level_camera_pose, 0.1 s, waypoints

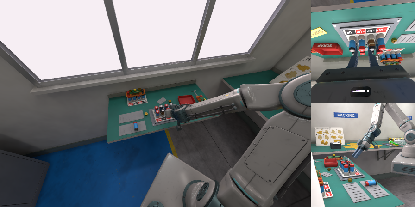R 98 582 424, -15 76 63, -97 2 -25, 30. Base. Head 32 50. Camera 694, 0 76 65, 100 0 0
R524646356485576563403502475030 B500500500 E500500

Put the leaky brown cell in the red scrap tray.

R519647355486577562403502474030 B500500501 E497499
